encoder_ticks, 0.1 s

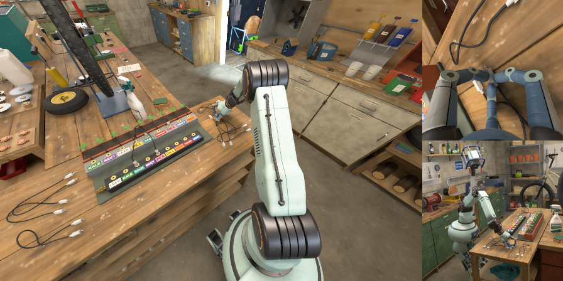R joints 35 45 84 -119 -36 -100, 590 -289 886, 55 17 -82, -78 -26 -57, 13, tips 0 -15 132, 11 6 132, -15 6 132. Torso joints 267. Base. Camera 33 166 1510, 50 -37 -78, -60 -80 0
2443,2558,3005,690,1634,910,13,0,-15,132,11,6,132,-15,6,132,267,0,0,2048

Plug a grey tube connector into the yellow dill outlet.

2442,2558,3005,689,1637,911,11,0,-15,132,8,4,131,-13,7,131,266,0,0,2048
